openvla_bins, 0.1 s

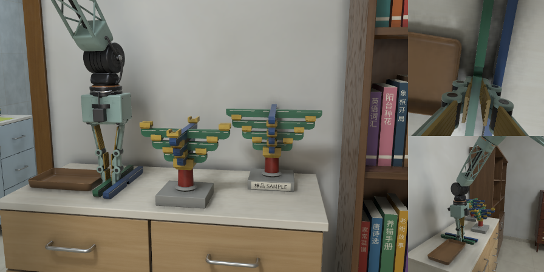R -272 117 1216, 1 98 19, 98 3 -19, 15. Camera 378, -1 -98 -19

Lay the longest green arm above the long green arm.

128 121 127 128 130 128 1
